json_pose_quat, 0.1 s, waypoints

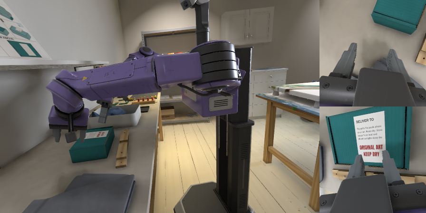R 583 19 120, 33 33 -88, 9 -94 -32, 37. L 626 288 160, 35 -51 -79, -94 -21 -28, 60. Base. Camera 388 817 363, -11 -96 -25, -99 14 -9
{"right": {"position": [0.583, 0.019, 0.120], "rotation": [0.168, -0.970, -0.018, -0.174], "gripper": 0.037}, "left": {"position": [0.626, 0.288, 0.160], "rotation": [0.081, 0.709, -0.625, 0.316], "gripper": 0.060}, "base": [0.000, 0.000, 0.000]}

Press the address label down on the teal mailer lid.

{"right": {"position": [0.561, -0.069, 0.150], "rotation": [0.174, -0.970, -0.020, -0.171], "gripper": 0.057}, "left": {"position": [0.625, 0.286, 0.161], "rotation": [0.077, 0.710, -0.625, 0.316]}, "base": [0.000, 0.000, 0.001]}
